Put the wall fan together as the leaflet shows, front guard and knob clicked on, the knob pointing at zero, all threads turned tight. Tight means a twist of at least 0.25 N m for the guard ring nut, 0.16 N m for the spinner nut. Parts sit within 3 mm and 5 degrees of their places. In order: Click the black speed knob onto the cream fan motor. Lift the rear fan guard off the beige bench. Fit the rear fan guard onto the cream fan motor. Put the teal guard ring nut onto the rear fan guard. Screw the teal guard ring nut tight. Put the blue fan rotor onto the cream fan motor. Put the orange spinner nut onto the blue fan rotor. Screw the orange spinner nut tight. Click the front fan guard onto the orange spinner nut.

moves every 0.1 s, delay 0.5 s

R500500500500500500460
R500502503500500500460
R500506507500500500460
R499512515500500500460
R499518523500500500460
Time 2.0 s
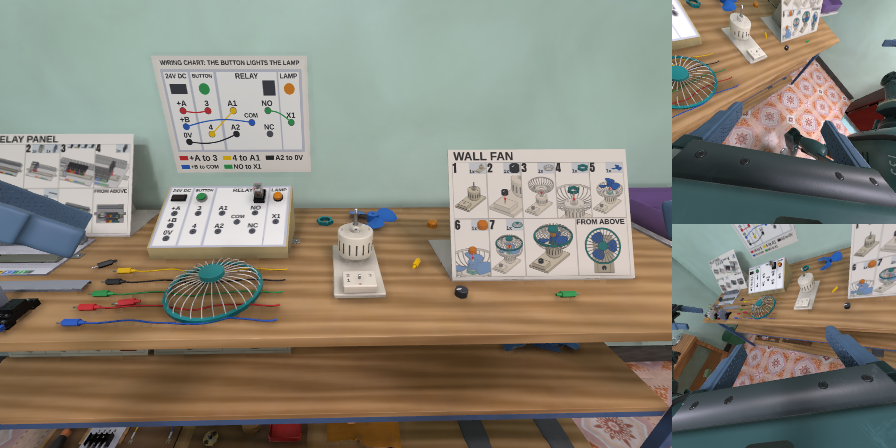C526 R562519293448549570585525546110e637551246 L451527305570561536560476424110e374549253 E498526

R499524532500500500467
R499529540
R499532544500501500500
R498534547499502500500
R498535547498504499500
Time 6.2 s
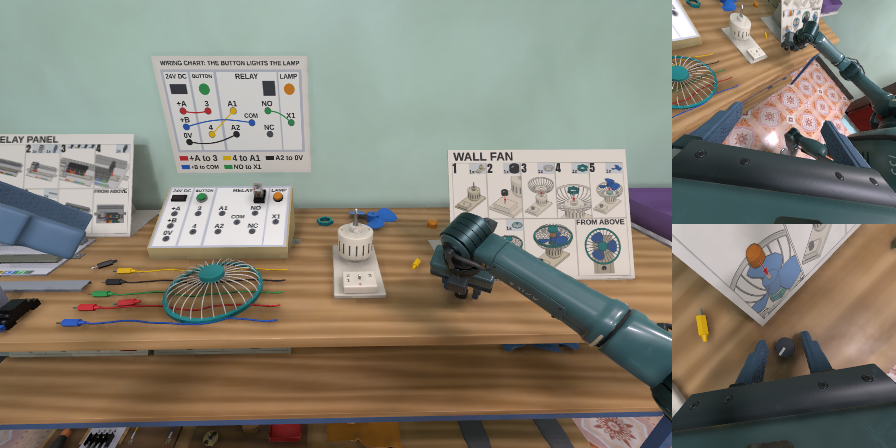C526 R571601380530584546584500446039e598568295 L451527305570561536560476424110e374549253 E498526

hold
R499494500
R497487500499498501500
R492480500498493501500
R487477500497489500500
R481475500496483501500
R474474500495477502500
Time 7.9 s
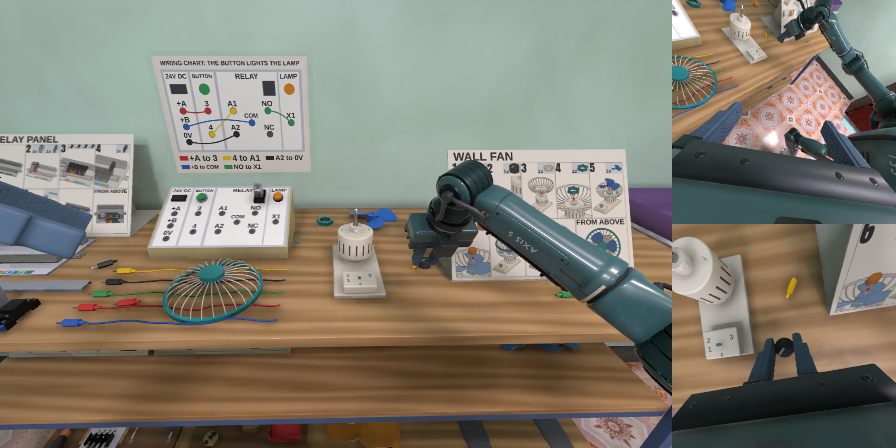C526 R544583381490589544598501520025e593559301 L451527305570561536560476424110e374549253 E498526

R482503499504486502500
R488502500502491501500
R495501500501496501500
hold
R500500500
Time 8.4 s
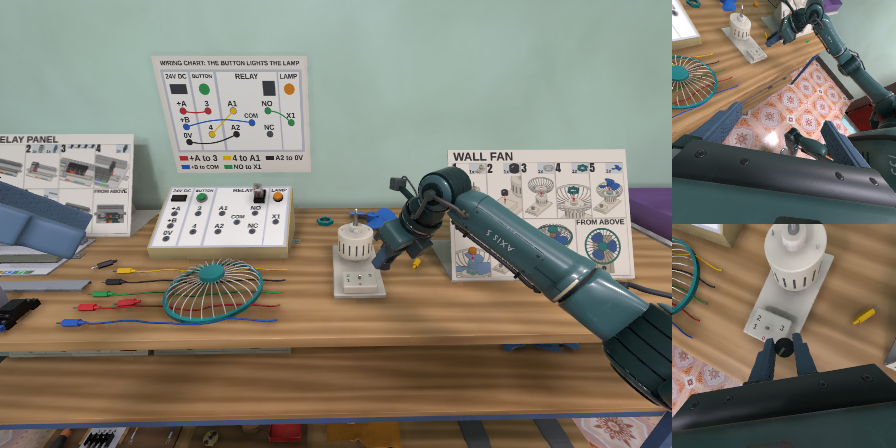C526 R525585380464585538574501567025e587561302 L451527305570561536560476424110e374549253 E498526

hold
hold
R497503502
R494505504500500499500
R490509505
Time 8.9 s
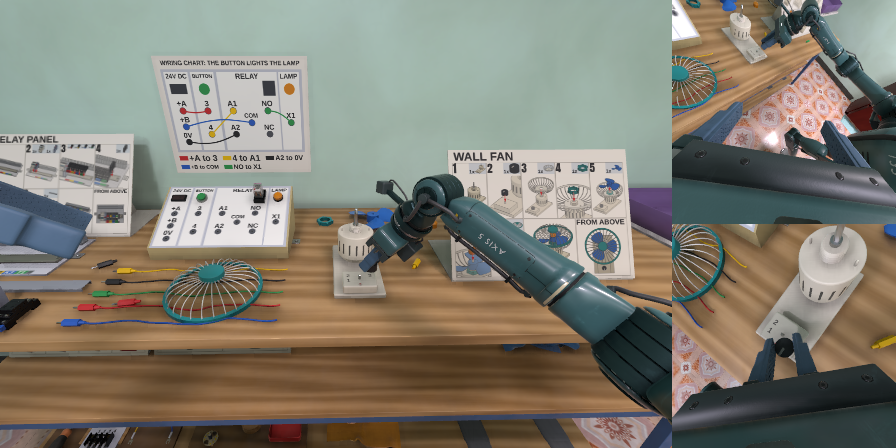C526 R520586380458583536566500575025e586562303 L451527305570561536560476424110e374549253 E498526

R489511507
R491510506
R495507503
R498504501
hold
hold
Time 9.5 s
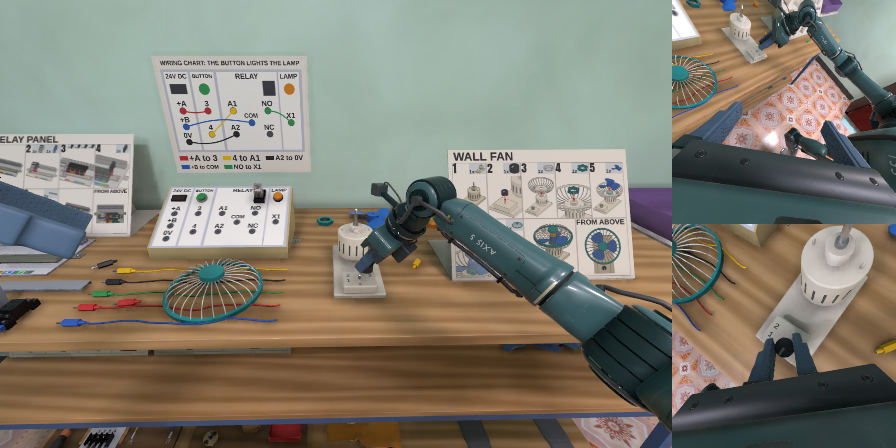C526 R517588382459584536566500575025e582562304 L451527305570561536560476424110e374549253 E498526

hold
R500500500500501500500
R499502500500501499500
R499504500
R500505500
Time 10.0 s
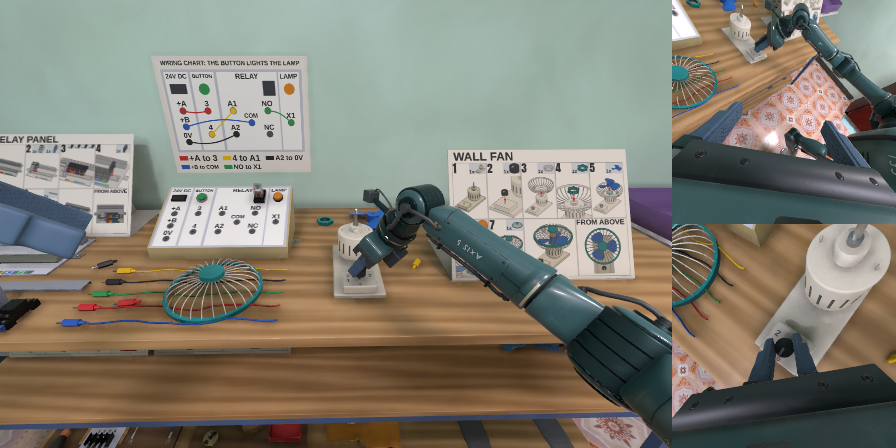C526 R515591383459584536566500575025e580563304 L451527305570561536560476424110e374549253 E498526

R500506500
R500508500
R500505500
R500505500
R500507500
R500508500
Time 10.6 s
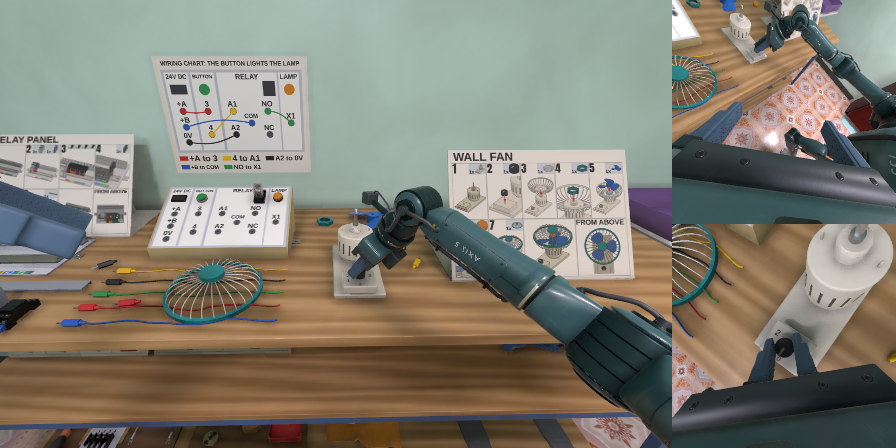C526 R515593383460584537567499575025e580564304 L451527305570561536560476424110e374549253 E498526

R500510500
R500512500
R500513500
R500514501499501499500
R500515501
R500517501
